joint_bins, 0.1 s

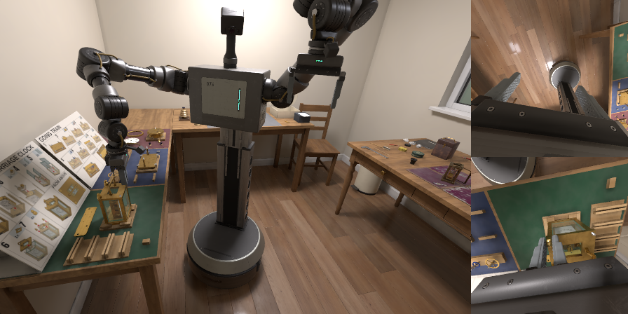R joints 108 30 -128 103 -58 10 -144, 526 -259 151, 0 1 -100, 82 57 0, 13. L joints -16 146 35 103 -80 53 134, 425 375 513, 0 0 -100, 0 -100 0, 110. Torso joints 776. Base. Camera 1091 357 647, -85 -25 -46, -31 95 5

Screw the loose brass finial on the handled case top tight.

126 129 132 128 125 126 172 0 128 128 128 129 128 127 129 255 129 128 128 128
